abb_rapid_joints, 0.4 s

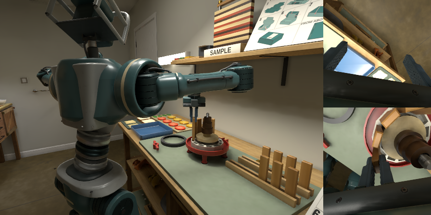R joints 96 47 -96 105 -86 88 29, 452 -199 215, 0 0 -100, 48 -88 0, 11. L joints 145 84 -116 125 -69 110 -137, 302 359 353, 0 0 -100, 0 100 0, 110. Torso joints 489. Base. Camera -351 -561 461, 80 56 -20, 57 -82 -2
T_ROB_R: MoveAbsJ [95.8,47.0,-95.8,104.9,-86.5,87.5,28.8], vmax, fine, tool0;
T_ROB_R: g_MoveTo 11.0;
T_ROB_L: MoveAbsJ [145.2,84.1,-116.1,124.5,-68.5,110.3,-136.9], vmax, fine, tool0;
T_ROB_L: g_MoveTo 110.0;
Set_torso [489.1];
Set_base [0.0,0.0,0.0];

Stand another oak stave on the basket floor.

T_ROB_R: MoveAbsJ [94.8,46.9,-96.3,104.9,-87.5,86.5,28.9], vmax, fine, tool0;
T_ROB_R: g_MoveTo 0.0;
Set_base [0.0,0.1,0.0];
